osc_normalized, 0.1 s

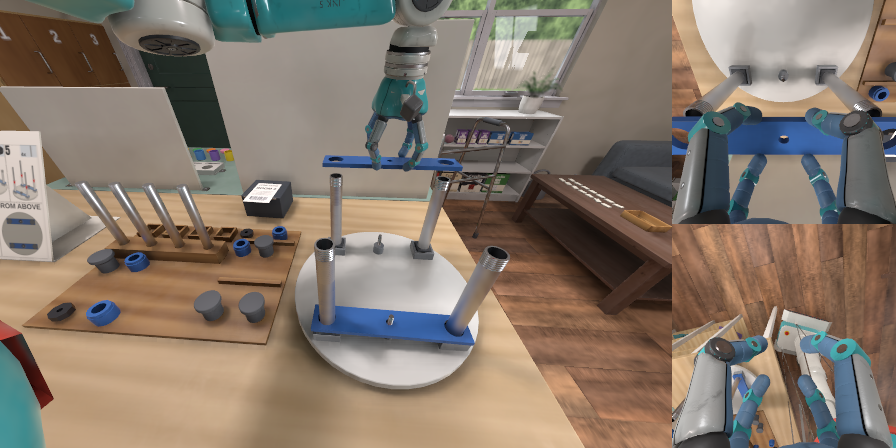R 299 -401 1192, 0 0 -100, -87 49 0, 46, tips 0 -30 123, 30 0 123, 0 30 123, -30 0 123. L 546 176 1031, 10 5 -99, -95 30 -8, 57, tips 0 36 123, 36 0 122, 0 -35 123, -35 0 123. Base. Head 32 36. Camera 150 46 1175, 69 43 -59, 53 -85 0

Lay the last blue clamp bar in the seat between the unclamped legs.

[0.000, 0.000, 0.000, 0.000, 0.000, 0.000, 0.26, 0.000, 0.000, 0.000, 0.000, 0.000, 0.000, 0.000, 0.000, 0.000, 0.000, 0.000, 0.000, -0.005, -0.004, -0.035, 0.009, -0.004, 0.004, 0.33, 0.000, 0.000, 0.000, 0.000, 0.000, 0.000, 0.000, 0.000, 0.000, 0.000, 0.000, 0.000, 0.000, 0.000, 0.000, 0.000, 0.000]
